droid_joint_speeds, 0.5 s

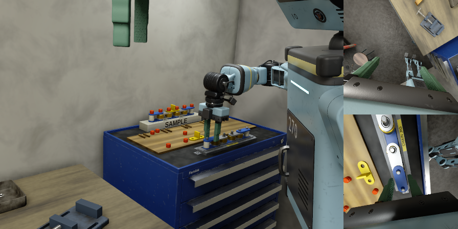R joints 66 85 -64 132 -96 87 -2, 291 -380 1014, -1 0 -100, -75 67 0, 37. L joints -20 146 40 66 136 -106 16, 440 362 1398, 0 0 -100, 0 -100 0, 110. Torso joints 517. Base. Camera 331 850 1418, 9 -96 -26, -99 -11 6

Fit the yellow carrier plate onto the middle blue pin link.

[0.06, 0.01, 0.06, 0.00, 0.09, 0.09, -0.01, 0.63, 0.00, 0.00, 0.00, 0.00, 0.00, 0.00, 0.00, 0.00, 0.000, 0.000, 0.000, 0.000]
